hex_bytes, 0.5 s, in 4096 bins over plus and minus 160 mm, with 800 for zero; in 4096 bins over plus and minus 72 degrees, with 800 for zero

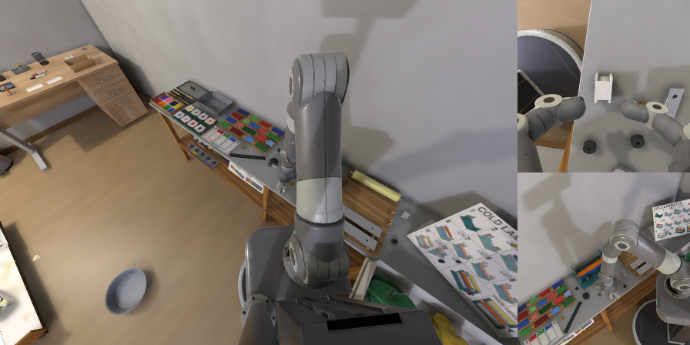R 138 847 463, 0 100 0, 50 0 86, 38, tips 0 -32 158, 30 124 157, 0 29 160, -30 118 163. Base. Camera 897, 0 84 54, 100 0 0

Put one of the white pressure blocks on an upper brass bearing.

808800994800800800BF38008008008008008008008008008008227E5800800800
